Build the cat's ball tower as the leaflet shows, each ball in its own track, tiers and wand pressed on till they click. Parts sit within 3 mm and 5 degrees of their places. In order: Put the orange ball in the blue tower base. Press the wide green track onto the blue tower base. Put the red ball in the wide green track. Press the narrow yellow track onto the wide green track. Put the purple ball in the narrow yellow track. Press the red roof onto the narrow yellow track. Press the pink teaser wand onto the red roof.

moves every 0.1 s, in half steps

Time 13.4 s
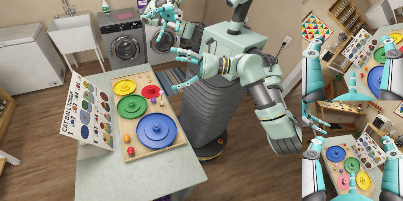C548 R507575429458536416414515549142t500418647i571541647m429541647e489589522 L518586368403511523525522594142t500582647i571459647m429459647e606620307

R501498501 L501498501
L494510497500500497500
L481528493498498493500t500499500i499500500m501501500
L463554487495496485500t500495500i495503500m504503500
L446576479491492475500t500494500m505503500
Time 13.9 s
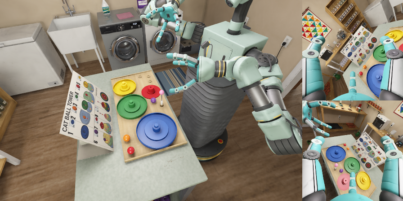C548 R507575429458536416414515549142t500418647i571541647m429541647e489589522 L514592367404516521525522594141t500579647i568461647m432461647e606621308

L431594474488490466500t500490500i492505500m508504500
L424604470488490464500t500492502i490506503m511506503
L423608471489490462500t500499500i498501500m502501500
L421610470489490462500t500494499i493504499m507504499
L424610470488490464500t500493498i494503498m506503498
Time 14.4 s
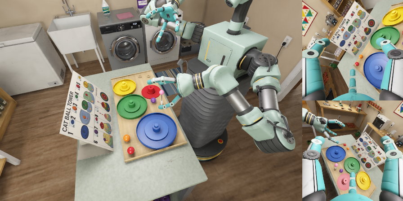C548 R506575429458536416414515549142t500418647i571541647m429541647e489589522 L499614360410541513524523594120t500569647i558466647m442466647e598622310

L424612470489490465500t500491499i492504499m508504499
L426614471488490466500t500492500i490506500m510506500
L426614471489490468500t500493500i490506500m510506500
L426614471489490468500t500493500i490506500m510506500
L427616472491490466500t500493500i490506500m510506500
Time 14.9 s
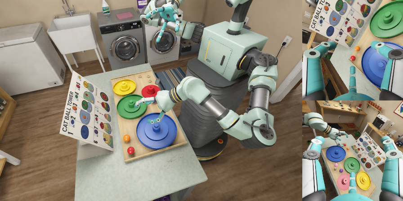C548 R506575430458536416414515549142t500418647i571541647m429541647e489589522 L483637354421561504524524594091t500557646i545474647m455474647e586624315

L427616472489490465500t500493500i490506500m510506500
L429616474489490465500t500492500i496503500m504503500
L429616474488490464500t500492500i496503500m504503500e418514558
L430614475488488464500t500489500i497502500m503502500e411512568
L440602479488490466500t500494500i490505498m510505498e414512570
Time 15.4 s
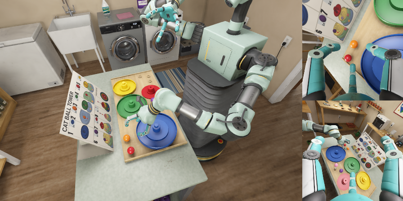C548 R506575430458536416414515549142t500418647i571541647m429541647e489589522 L469662348439579494523525594070t500544646i537479647m463479647e571626324

L451584484489492473500t500485498i478512494m522512494
L469556490492494482500t500497500i496502500m504502500
R506496500 L484530493t500500501i506497502m494497502
Lt500505501i512493503m488493503
hold
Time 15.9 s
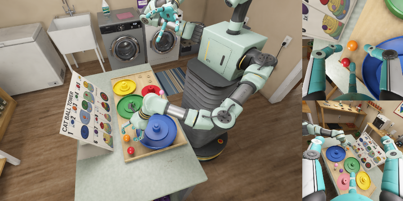C548 R506575430458536416414515549142t500418647i571541647m429541647e489589522 L463672346448585489523527594060t500540647i532481647m468481647e562627333

hold
hold
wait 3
L504494501
hold
hold
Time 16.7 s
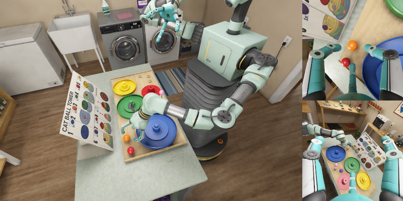C548 R506575430458536416414515549142t500418647i571541647m429541647e489589522 L464671346448585488523527594065t500541646i535480647m465480647e562627333

hold
L501500499t500499500i499500500m501501500
L493512499t500498500i498501500m502501500
L483528498t500495499i493504498m507504498
L476538496t500495500i496503500m504503500
L474544495t500495500i496503500m504502500
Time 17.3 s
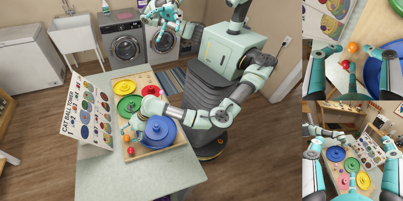C548 R507575430458536416414515549142t500418647i571541647m429541647e489589522 L461675346448585489523527594056t500537646i531482646m469482646e560629335

L474542495t500496501i497502501m503502501
L477538495t500496500
L486526495i496502499m504502499
Lt500498500i499501500m501501500
Lt500497499i496502499m504502499
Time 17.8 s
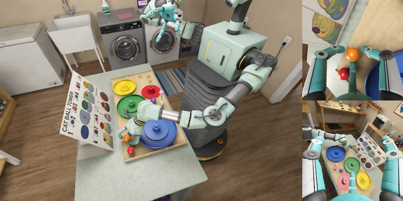C548 R506575430458536416414515549142t500418647i571541647m429541647e489589522 L457682345448585489523527594047t500532646i527484646m473484646e557632339

L503498500t500497500i498501500m502501500
Lt500496500i497502500m503502500
Lt500496501i497502501m503502501
Lt500496501i497502501m503502501
Lt500495500i496502500m504502500
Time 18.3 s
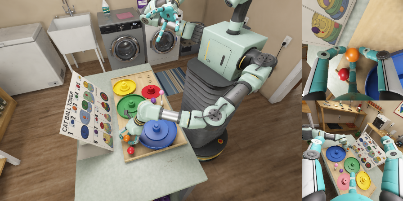C548 R506575430458536416414515549142t500418647i571541647m429541647e489589522 L457682345448585488523527594037t500526647i523487647m477487647e557633339

Lt500494500i495502500m505503500
Lt500499500i499500500m502501500
Lt500496498i495503498m505503498
Lt500493497i491506496m509505496
hold
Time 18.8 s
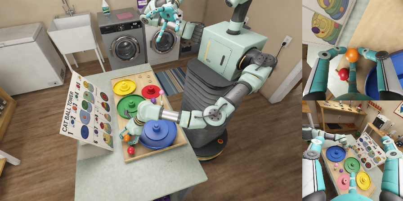C548 R506575430458536416414515549142t500418647i571541647m429541647e489589522 L457682345448585488523527594033t500524647i522487647m479488647e557633339

Li491506496
hold
hold
L511478503
L521462506501502499500
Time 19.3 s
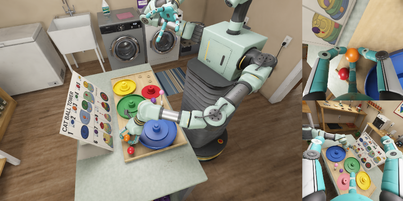C548 R506575430458536416414515549142t500418647i571541647m429541647e489589522 L457681345448585488523527594033t500524647i522488647m479488647e557632339

L546446516503502497500
L570448528503502494500
L589464537503502491500
L593484538501502490500
L576510530503502491500e530510474
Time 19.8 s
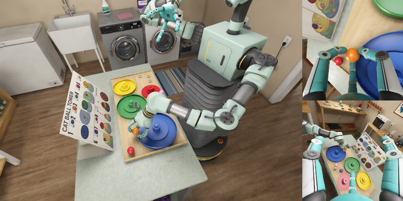C548 R507575430458536416414515549142t500418647i571541647m429541647e489589522 L471674351452587490526525593033t500524647i522488647m479488647e564627331

L552526521501502493500e519522488
L527536512
L513536504
L506526500
hold
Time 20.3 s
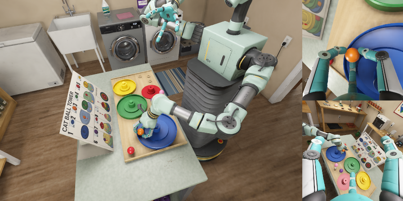C548 R506575430458536416414515549142t500418647i571541647m429541647e489589522 L475680353454588491527524593033t500524647i522488647m479488647e567632329

hold
hold
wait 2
Lt500497498i496503498m504503498
Lt500501500i499500500m501500500
Lt500502500i501499500m499499500
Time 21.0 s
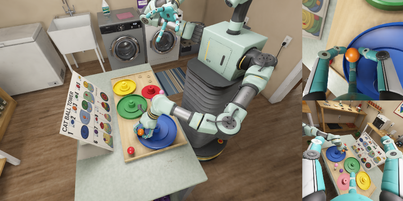C548 R506575430458536416414515549142t500418647i571541647m429541647e489589522 L475681353454588491527524593035t500526647i523487647m478488647e567632329

Lt500502500i502498500m498498500
Lt500503500i503498500m496498500
Lt500506500i505497500m495497500
Lt500505500i504498500
hold
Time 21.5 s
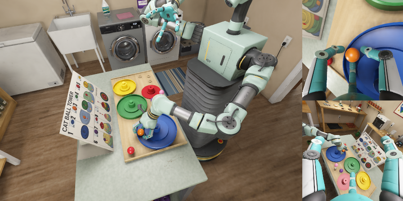C548 R506575430458536416414515549142t500418647i571541647m429541647e489589522 L475681353454588491527524593047t500532647i528484647m473484647e567632329

hold
hold
L507486501t500503500i503498500m497498500
L514468502
L516446512503500500500t500504500i504498500m496498500
L509428528510498498500
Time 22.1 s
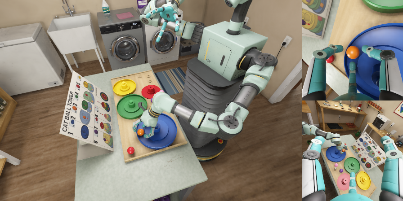C548 R506575430458536416414515549142t500418647i571541647m429541647e489589522 L477676354454588492527523594055t500535647i531482647m469482647e568630328

L494420553518496495500t500504500i503498500m496498500
L478424581525494494500
L468436601529494492500t500504500i503498500m497498500
L461448617529494492500e434488567
L458458623529494492500t500504500i504498500m497498500
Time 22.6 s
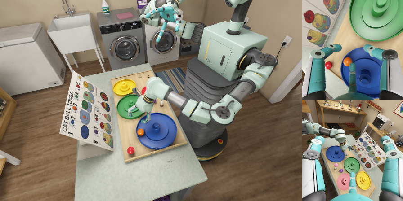C548 R506575430458536416414515549142t500418647i571541647m429541647e489589522 L472664369457590504524507597063t500540647i534480647m466480647e559623334

L457468627529494492500
L456480626529494492500t500503500i503498500m497498500
L455492623531492493500
L461508609529494492500
L469522586525494494500
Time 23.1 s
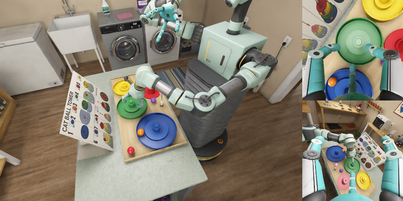C548 R506575430458536416414515549142t500418647i571541647m429541647e489589522 L462662396463590522519484597071t500543647i537478647m463478647e547623351

L480524556518496495500
L491516530
hold
hold
L503498500501500501500
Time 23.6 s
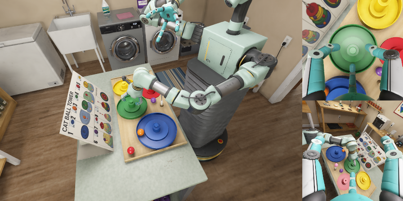C548 R507575430458536416414515549142t500418647i571541647m429541647e489589521 L460665402464589527517478596071t500543647i538478647m462478647e544626356

L503496500
L503500500t500499500i499501500m501501500
L501514501t500495499i494504499m506504499
L499532504t500497500i497502500m503502500e499528516
L497546506t500494499i493504498m507504498
L496552507t500488498i486508496m515508496
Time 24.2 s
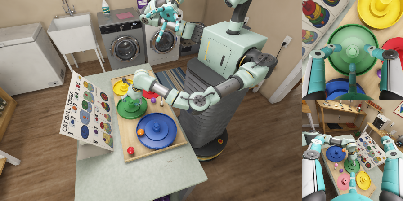C548 R506575430458536416414515549142t500418647i571541647m429541647e489589521 L460669402464589528517477596062t500540646i534481646m466481646e544630357

L496552504t500498500i497502500m503502500
L496546504t500493499i491505499m508505499
L499532501t500505501i507496502m493496502
Lm494496501
Lt500505501m492495501
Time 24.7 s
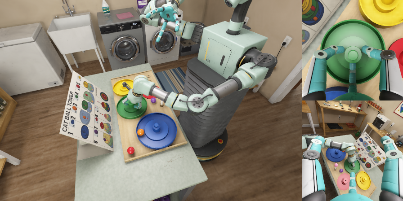C548 R506575430458536416414515549142t500418647i571541647m429541647e489589521 L458677403463589528517477596048t500534646i527484645m473484646e545634360

Lt500497501i497501501m503501501
Li497502501m503502501
Li496502500
Lt500495500i496503500m504503500
Lt500495500i495503500m504503500
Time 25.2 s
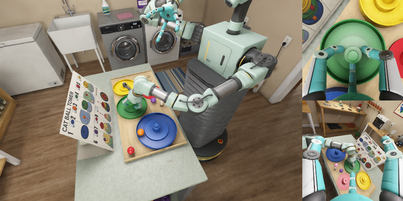C548 R506575430458536416414515549142t500418647i571541647m429541647e489589521 L458678403464589527517477596047t500532647i528484647m473485647e545634360

Lt500494500m504502500
Lt500500499i495503500m499500500
Lt500494498i493504497m508505497
Lt500484494i481511491m520512491
Lt500474489i471517483m531518483
Lt500473488i470518481m532518481
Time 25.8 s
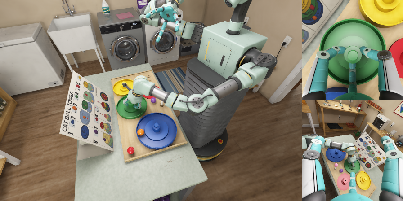C548 R506575430458536416414515549142t500418647i571541647m429541647e489589521 L458678403464589527517477596040t500529646i524486646m476486646e545635360

Li470518481
Lt500474488
L504486498
L508466494501498501500
L523444478501494501500
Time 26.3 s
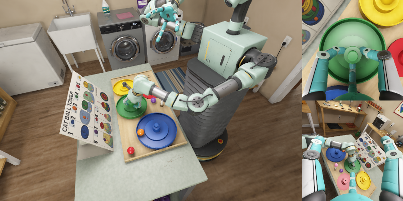C548 R506575430458536416414515549142t500418647i571541647m429541647e489589521 L459675403464589527517477596039t500528646i523486646m476486646e544634359

L543428455500488500500
L564422429500482500500e539474418
L581426411500480500500e555480404
L591436401501480499500e564482401
L596444395500482497500e575486400
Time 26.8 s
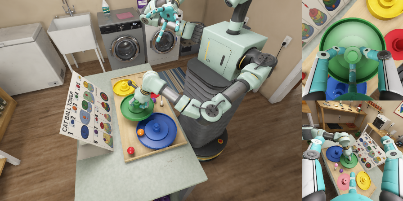C548 R507575430458536416414515549142t500418647i571541647m429541647e489589521 L470663390461589523506477597039t500528646i523486646m476486646e553629343

L597454394500482497500
L600462391500482497500
L599472390500480497500
L599484390500478497500
L588502404500478497500
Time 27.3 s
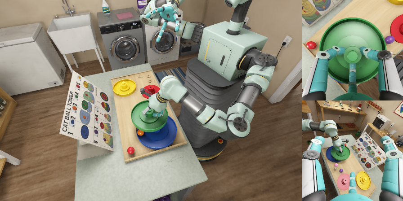C548 R506575430458536416414515549142t500418647i571541647m429541647e489589522 L489656368459589518493478597039t500528646i523486646m476486646e571627325

L569522427500482497500t500475488i472520482
L544528453499488499500
L523522475
hold
L504500498499498499500
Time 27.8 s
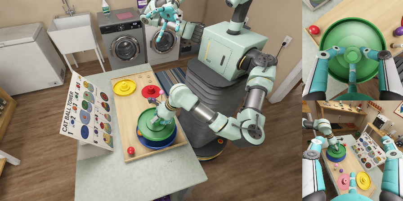C548 R506575429458536416414515549142t500418647i571541647m429541647e489589522 L498660358459590514485478596039t500528646i523486646m476486646e581629318

L503498500
hold
L503498500
L501504501500500497500
L501510501500500494500
L501516501
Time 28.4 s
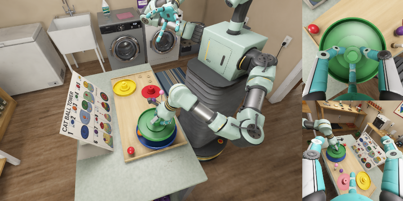C548 R507575430458536416414515549142t500418647i571541647m429541647e489589522 L498661358460591513484479596039t500528646i523486646m476486646e581629318

L501520501
L501520501
L501520501
L503518500e500522506
L503516500
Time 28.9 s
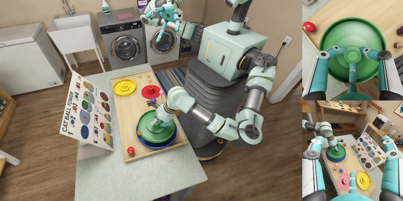C548 R507575430458536416414515549142t500418647i571541647m429541647e489589522 L498666358461591513483479596039t500528646i523486646m477486646e581631319

hold
hold
L503502500
L503494500
L503492500
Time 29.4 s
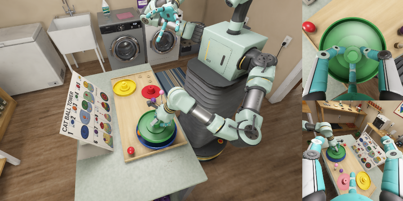C548 R506575430458536416414515549142t500418647i571541647m429541647e489589522 L498666358461591513483479596039t500528646i524486646m477486646e580632319

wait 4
L503496500t500480492i478516488m523514488
Lt500493498i492506497m508505497
L503498500t500501500i501500500m499500500
Lt500502500i502499500m498499500
L501500501t500503500i502499500m498498500
L504498501t500499500i499500500m501500500
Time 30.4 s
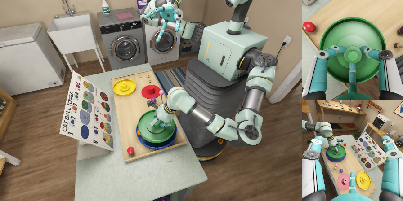C548 R507575430458536416414515549142t500418647i571541647m429541647e489589522 L498666358461591513483479596044t500531647i526485646m474485647e581632319

L506482500t500504500i504498500m496498500
L508460500m496498500
L505436494496500502500t500512500i512493500m489494500
L497426489490500502500t500502500i504498500m497498500
L475440474480500501500t500506500i507496500m493496500
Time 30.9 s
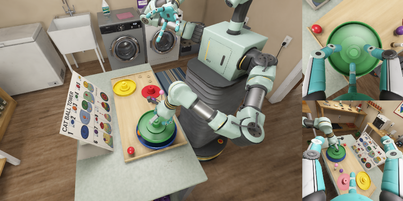C548 R507575430458536416414515549142t500418647i571541647m429541647e489589522 L498657357461591511484482597061t500539647i534481647m467481647e580626318

L452462458470498502500t500502500i502499500m497498500
L428490443465496502500
L415510430461496504500
L407528426462498503500
L407540426462498503500e440490546
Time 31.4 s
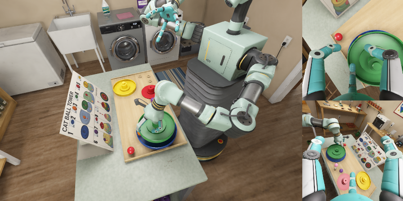C548 R506575430458536416414515549142t500418647i571541647m429541647e489589522 L482657344460591488482505598066t500541647i535480647m464479647e571618323

L415556430463498504500e445488544
L425566437462498505500e452492542
L446568452468498505500e460504537
L465558467476498505500e471508528
L484540482
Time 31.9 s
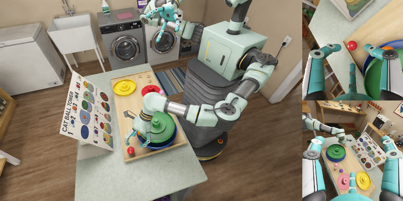C548 R506575430458536416414515549142t500418647i571541647m429541647e489589522 L469669333459586469480525595066t500541647i535480647m464479647e562616331

hold
hold
hold
hold
L498516493t500496500i497502500m503502500
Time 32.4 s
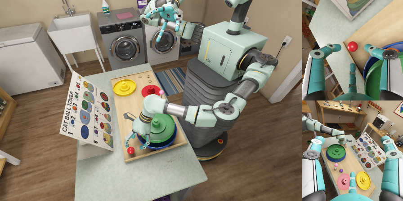C548 R507575430458536416414515549142t500418647i571541647m429541647e489589522 L469671332458585467480526594066t500541647i535480647m464479647e561617331

L493530487499500499500t500496499i495503499m505503499
L487544482t500497500i497502500m503502500
L484544482t500495500i496502500m504503500
L484544482i496502500m504502500
L484538485t500495500i496502500m504502500
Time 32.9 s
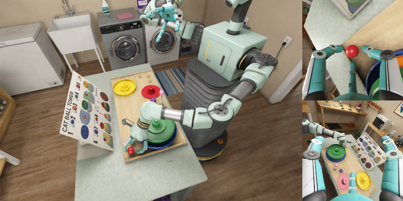C548 R506575430458536416414515549142t500418647i571541647m429541647e489589522 L466679329459585467480527594054t500535647i530482646m469482646e559622334

L490526488t500498500i498501500
Lt500495498i494504498m506504498
L500502497t500498500i498501500m502501500
Lt500495499i494503499m505503499
Lt500495499i494503498m506503498
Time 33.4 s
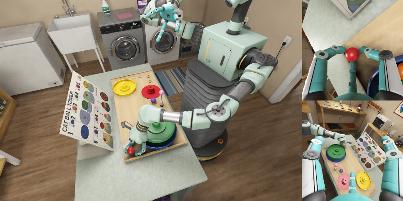C548 R507575430458536416414515549142t500418647i571541647m429541647e489589522 L464683328459585467480527594041t500529646i524486646m475486646e558624336

Lt500494499i493504498m507504498
Lt500495499i494504498m506504498
hold
Lt500496499m505503499
hold
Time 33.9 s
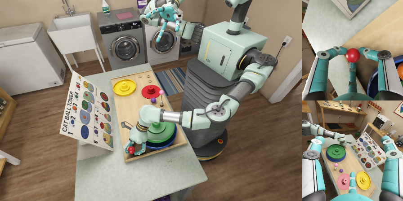C548 R506575430458536416414515549142t500418647i571541647m429541647e489589522 L464683328459585467480527594034t500526645i521488645m478488645e558624336

hold
L506474505
L510448515500506500500
L518418533501518499500
L528402554503530497500
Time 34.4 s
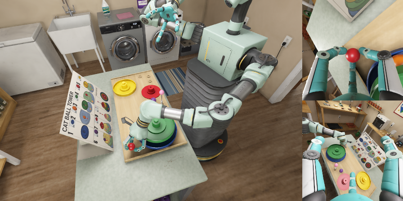C548 R506575430458536416414515549142t500418647i571541647m429541647e489589522 L465675331457585469485527595034t500526645i521488645m479488645e559620334

L542402575503540494500
L552414590503544494500
L559440597503546494500
L561468593504546493500
L550500575503540494500
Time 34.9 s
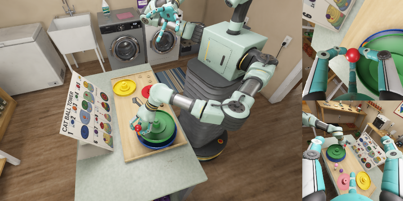C548 R507575430458536416414515549142t500418647i571541647m429541647e489589522 L474662347453587482512526596034t500526645i521488645m479488645e565610327

L540526551503530494500
L524542530503518497500
L513544512e500538500
L506530505501504499500
hold
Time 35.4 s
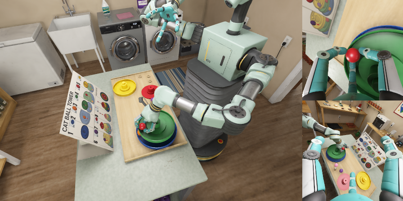C548 R506575430458536416414515549142t500418647i571541647m429541647e489589522 L478669354454588490525524594034t500526645i521488645m479488645e568615325

hold
L503498500
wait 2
R489514503501502499500 Lt500498499i498501499m502501499
R472532509505504494500t500504500i497498500m503498500 L504494498t500501500i499500500m501500500
R448558517510508487500t500504501i495497502m505497502 L510476501t500502500i501499500m499499500
